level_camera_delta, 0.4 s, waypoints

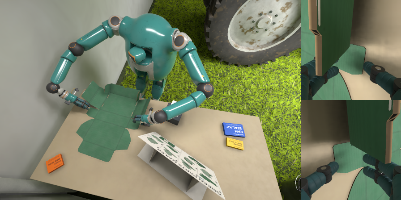R -477 845 510, 60 79 -13, 74 -61 -27, 39, tips 0 -29 145, 12 27 146, -12 28 147. L -81 849 391, -57 79 23, 77 61 -20, 39, tips 0 29 146, 12 -28 146, -12 -27 147. Base. Camera 898, 0 83 56, 100 0 0

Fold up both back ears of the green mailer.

R505521496500501500501t500499500i500500500m500500500 L489517498500501500501t500500500i500500500m500500500 B500500500
